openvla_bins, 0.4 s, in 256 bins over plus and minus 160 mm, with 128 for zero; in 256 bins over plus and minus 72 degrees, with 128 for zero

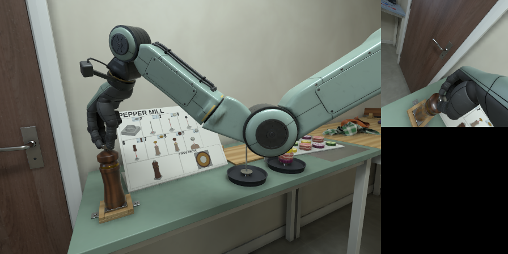R -226 41 502, 5 98 17, -79 -6 61, 14, tips 21 41 148, 31 75 150, 8 72 150, -14 52 68. Base. Camera 325, -6 -98 -19

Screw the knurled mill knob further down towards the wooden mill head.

127 128 128 132 186 139 0 128 128 128 128 128 128 128 128 128 128 128 128 128 128 128
